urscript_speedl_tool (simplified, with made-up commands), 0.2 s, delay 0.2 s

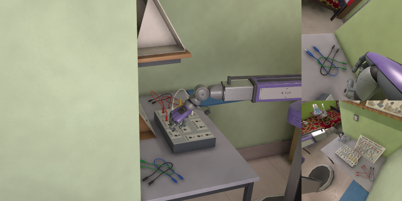R 128 929 1445, -15 96 25, -84 1 -54, 6, tips 18 30 104, 18 65 105, 6 37 86, -9 31 78, -18 32 70. Base. Camera 1928, 0 47 88, 100 0 0

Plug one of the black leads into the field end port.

speedl(in_tool([0.037, 0.073, 0.016, 0.16, 0.23, 0.63]), a=5)
rq_move(239)
set_thumb([0.000, 0.000, 0.000])
set_index([0.000, 0.000, 0.000])
set_middle([0.000, 0.000, 0.000])
set_ring([0.000, 0.000, 0.000])
set_little([0.000, 0.000, 0.000])
set_base([0.000, 0.000, 0.00])
